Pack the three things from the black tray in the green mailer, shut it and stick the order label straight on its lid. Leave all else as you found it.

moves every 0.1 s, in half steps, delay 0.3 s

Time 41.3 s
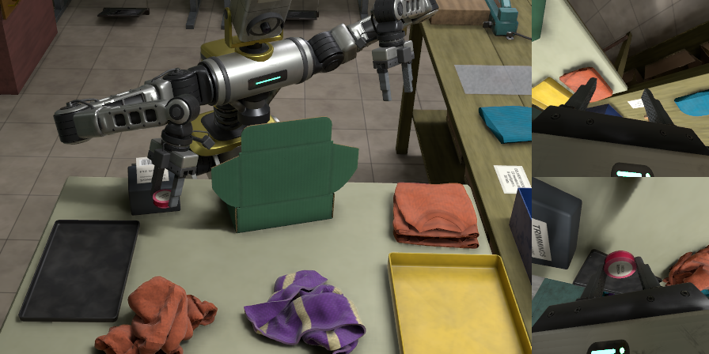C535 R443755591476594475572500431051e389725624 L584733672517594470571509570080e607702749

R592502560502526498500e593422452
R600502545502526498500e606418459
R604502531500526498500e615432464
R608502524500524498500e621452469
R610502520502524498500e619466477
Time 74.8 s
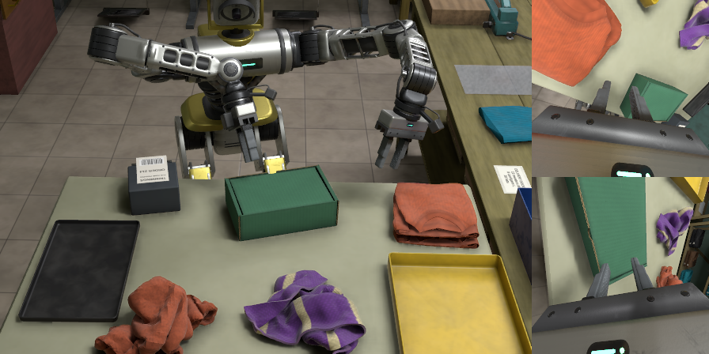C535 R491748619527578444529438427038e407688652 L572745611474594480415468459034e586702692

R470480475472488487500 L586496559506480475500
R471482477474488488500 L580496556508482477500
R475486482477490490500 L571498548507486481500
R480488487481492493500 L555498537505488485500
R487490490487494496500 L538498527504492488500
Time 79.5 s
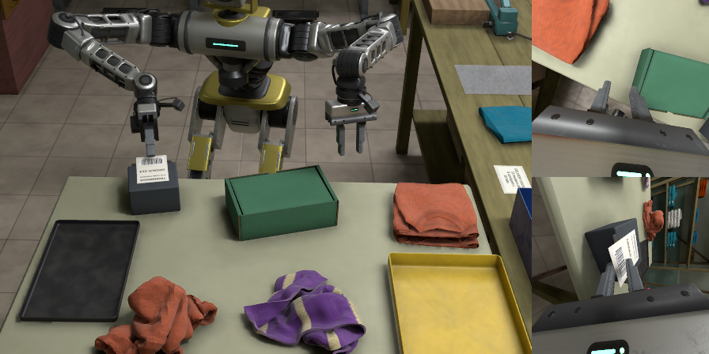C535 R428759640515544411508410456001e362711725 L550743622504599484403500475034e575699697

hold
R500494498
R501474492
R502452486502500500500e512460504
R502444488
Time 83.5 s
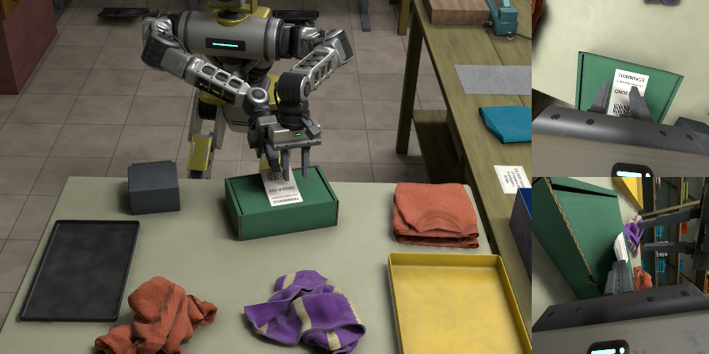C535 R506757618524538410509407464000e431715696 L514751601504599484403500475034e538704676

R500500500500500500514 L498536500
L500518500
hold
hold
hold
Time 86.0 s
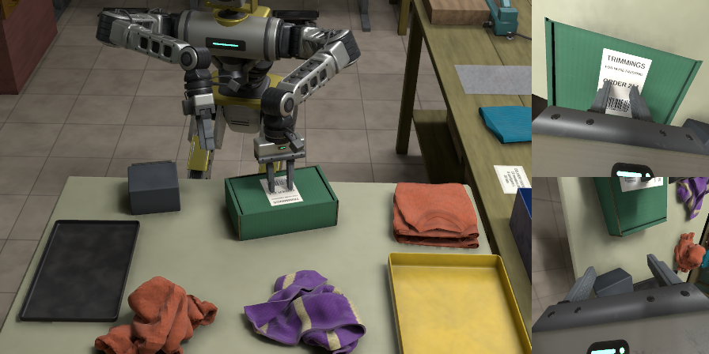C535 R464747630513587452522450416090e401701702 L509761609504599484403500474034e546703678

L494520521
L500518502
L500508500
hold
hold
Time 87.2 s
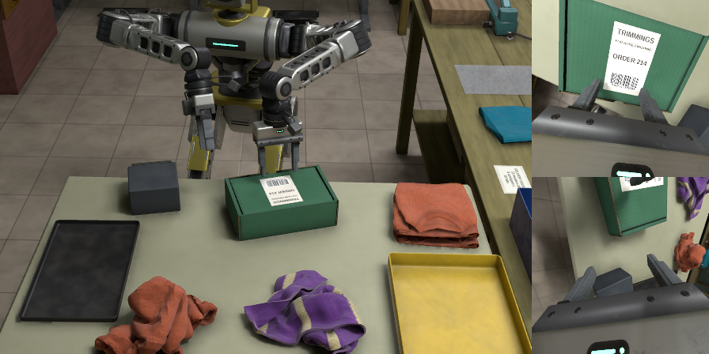C535 R464747630513587452522450416090e401700702 L510752621505599484403500474074e556696685

L567464550
L550474539
L536482526
L518490513
hold
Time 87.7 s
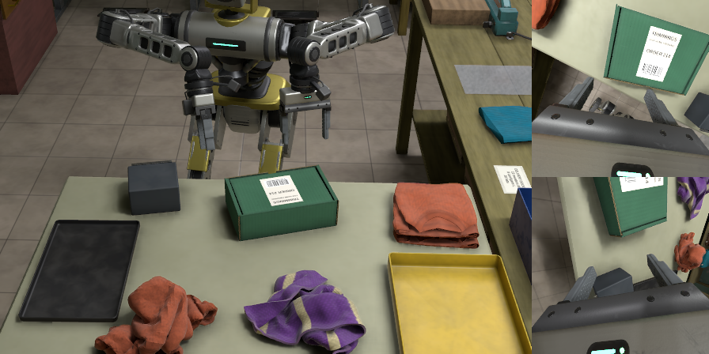C535 R464747630513587452522450416090e401701702 L525740633504599483403500474090e570693696

hold
hold
hold
hold
hold
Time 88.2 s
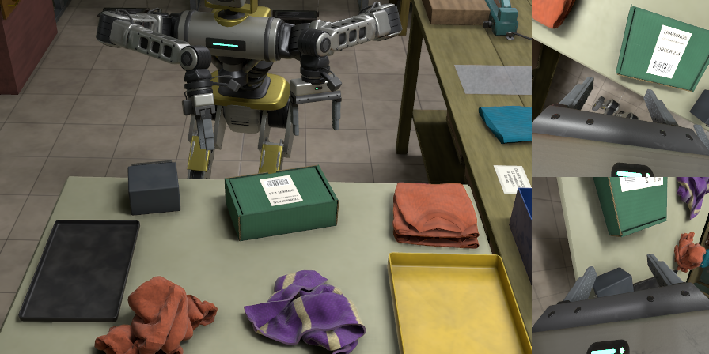C535 R464747630513587452522450416090e401701702 L530738636504599484403500474090e574694699

hold
hold
hold
hold
hold
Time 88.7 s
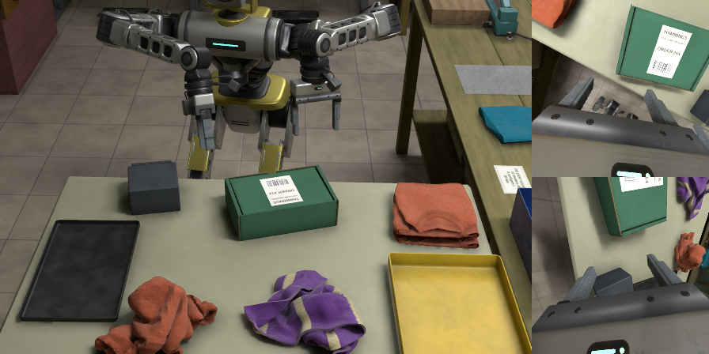C535 R464747630513587452522450416090e401701702 L530738636504599484403500474090e574694699

done
